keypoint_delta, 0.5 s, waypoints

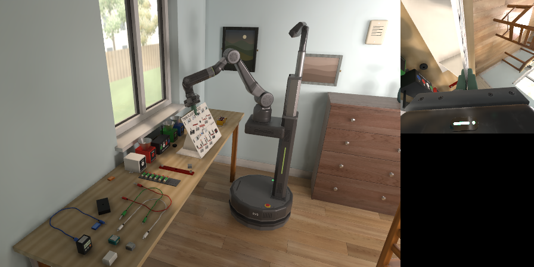R -32 629 1807, 26 79 -55, 80 -49 -34, 3. Base. Camera 870, 0 40 92, 100 -1 0

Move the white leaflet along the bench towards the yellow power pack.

R500498501505497498498501501 B500500500
